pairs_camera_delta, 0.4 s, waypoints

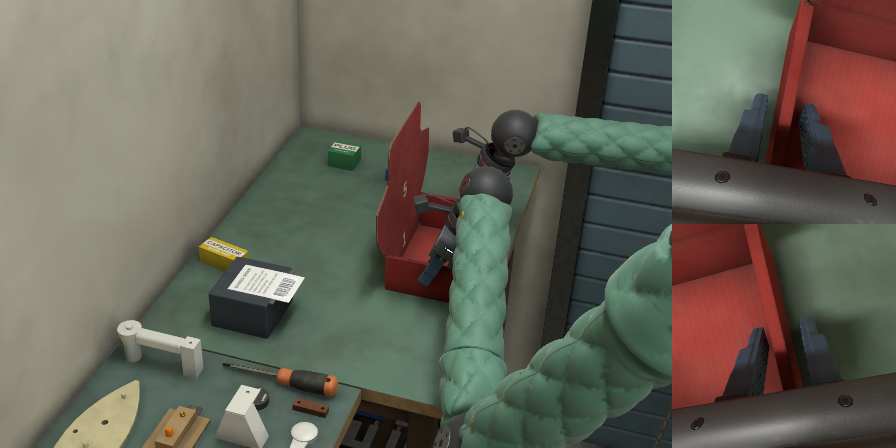R 249 -30 1951, -41 67 63, 36 -52 78, 29. L 168 87 1769, -40 67 62, 35 -51 79, 29. Camera 1902, 0 -84 -55

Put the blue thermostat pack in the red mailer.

R: position x=+16 y=-66 z=-6 rotation rx=-2.2 ry=+4.4 rz=-3.8 grip=+31 | L: position x=-12 y=-27 z=-65 rotation rx=-1.9 ry=+3.8 rz=-3.6 grip=+15
